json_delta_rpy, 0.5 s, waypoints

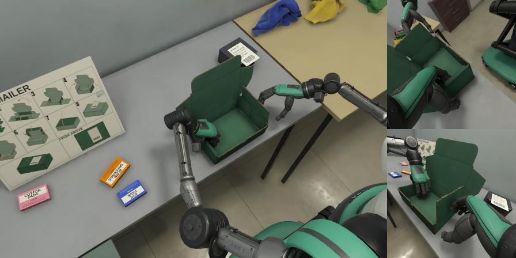R 502 -121 889, -4 48 -88, 89 42 19, 60, tips 15 9 124, 20 83 125, 4 84 126, -12 85 122, -28 87 109. L 529 132 818, -5 8 -100, 13 99 7, 42, tips 15 -17 124, 21 -72 125, 4 -76 124, -12 -78 121, -27 -79 109. Base. Camera 124 456 1777, 44 -29 -85, -52 -85 2

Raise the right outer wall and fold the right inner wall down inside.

{"right": {"position": {"x": 6.4, "y": 18.6, "z": 22.5}, "rotation": {"roll": -5.9, "pitch": -5.4, "yaw": 13.3}, "grip": 0.64, "thumb": {"thumb_x": 0.0, "thumb_y": 0.1, "thumb_z": 0.0}, "index": {"index_x": 1.3, "index_y": 4.3, "index_z": 0.0}, "middle": {"middle_x": -0.1, "middle_y": -0.4, "middle_z": 0.1}, "ring": {"ring_x": 0.0, "ring_y": 0.1, "ring_z": 0.0}, "little": {"little_x": -0.1, "little_y": 0.0, "little_z": 0.0}}, "left": {"position": {"x": 0.0, "y": 4.8, "z": -16.1}, "rotation": {"roll": 1.8, "pitch": 1.1, "yaw": 0.4}, "grip": 0.55, "thumb": {"thumb_x": 0.0, "thumb_y": 0.1, "thumb_z": 0.0}, "index": {"index_x": -0.1, "index_y": -8.4, "index_z": 0.9}, "middle": {"middle_x": -1.1, "middle_y": -12.1, "middle_z": 6.1}, "ring": {"ring_x": 0.0, "ring_y": 0.2, "ring_z": 0.0}, "little": {"little_x": -0.3, "little_y": -0.1, "little_z": -0.5}}, "base": {"forward": 0.0, "left": 0.1, "turn_left": 0.0}}
